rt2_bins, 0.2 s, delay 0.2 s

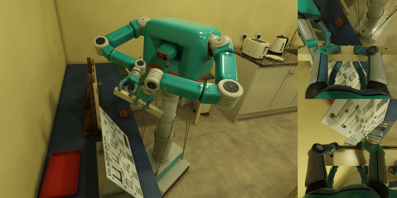R 436 -3 1091, 86 36 -36, -22 90 37, 63, tips 0 -37 122, 38 0 122, 0 39 123, -38 0 122. L 397 89 1074, -18 -48 -86, -94 33 2, 45, tips 0 29 123, 30 0 123, 0 -29 123, -30 0 123. Base. Camera 940 606 1585, -63 -55 -55, -69 72 7

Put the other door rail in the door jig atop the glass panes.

0 128 128 128 128 128 128 157 128 128 128 128 128 128 128 127 128 128 129 128 128 128 128 128 128 128 178 128 125 128 124 128 128 128 131 128 132 128 128 128 128 128
